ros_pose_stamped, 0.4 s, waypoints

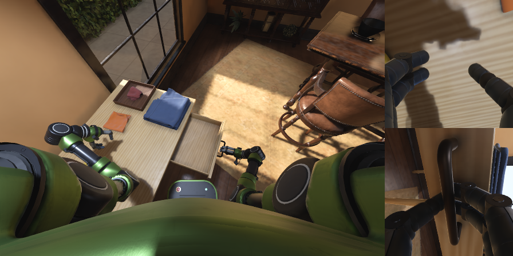R 394 -214 724, 33 91 -25, 9 24 97, 0, tips 0 -4 142, 12 2 143, -12 2 143. L 381 511 914, 1 -1 -100, 72 -69 1, 46, tips 0 32 145, 12 -31 147, -12 -31 147. Base. Head 0 62. Camera 98 1 1625, 47 0 -88, 0 -100 0
right_pose: {position: {x: 0.3942, y: -0.2139, z: 0.7237}, orientation: {x: 0.139, y: 0.780, z: 0.601, w: 0.106}}
right_gripper: {position: 0.0000}
right_thumb: {thumb_x: 0.0000, thumb_y: -0.0041, thumb_z: 0.1425}
right_index: {index_x: 0.0115, index_y: 0.0018, index_z: 0.1431}
right_middle: {middle_x: -0.0115, middle_y: 0.0019, middle_z: 0.1434}
left_pose: {position: {x: 0.3812, y: 0.5110, z: 0.9139}, orientation: {x: 0.920, y: 0.392, z: 0.002, w: 0.004}}
left_gripper: {position: 0.0464}
left_thumb: {thumb_x: 0.0000, thumb_y: 0.0324, thumb_z: 0.1454}
left_index: {index_x: 0.0115, index_y: -0.0312, index_z: 0.1469}
left_middle: {middle_x: -0.0115, middle_y: -0.0311, middle_z: 0.1469}
base: {forward: 0.0000, left: 0.0000, turn_left: 0.000}
head: {pan: -0.002, tilt: 1.082}

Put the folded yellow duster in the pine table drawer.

right_pose: {position: {x: 0.3934, y: -0.2155, z: 0.7252}, orientation: {x: 0.138, y: 0.780, z: 0.601, w: 0.106}}
right_thumb: {thumb_x: 0.0000, thumb_y: 0.0115, thumb_z: 0.1336}
right_index: {index_x: 0.0115, index_y: -0.0070, index_z: 0.1380}
right_middle: {middle_x: -0.0115, middle_y: -0.0075, middle_z: 0.1381}
left_pose: {position: {x: 0.2612, y: 0.6113, z: 0.8699}, orientation: {x: 0.820, y: 0.572, z: -0.017, w: -0.024}}
left_gripper: {position: 0.0430}
left_thumb: {thumb_x: 0.0000, thumb_y: 0.0300, thumb_z: 0.1459}
left_index: {index_x: 0.0115, index_y: -0.0288, index_z: 0.1464}
left_middle: {middle_x: -0.0115, middle_y: -0.0287, middle_z: 0.1464}
base: {forward: -0.0001, left: 0.0000, turn_left: 0.000}
